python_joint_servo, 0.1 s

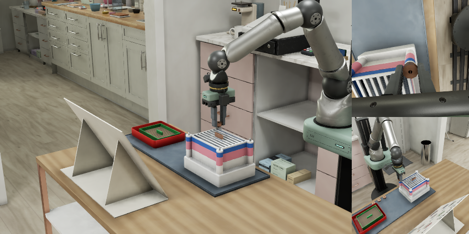R joints -12 32 -28 91 17 61 75, 585 -72 153, 0 0 -100, -100 8 0, 24. Torso joints 467. Base. Camera 1654 1273 771, -52 -79 -33, -83 56 -2
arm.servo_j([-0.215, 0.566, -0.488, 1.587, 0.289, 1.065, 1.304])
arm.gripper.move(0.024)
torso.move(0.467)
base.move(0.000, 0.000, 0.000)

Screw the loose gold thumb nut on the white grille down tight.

arm.servo_j([-0.287, 0.590, -0.596, 1.587, 0.361, 1.081, 1.739])
arm.gripper.move(0.000)
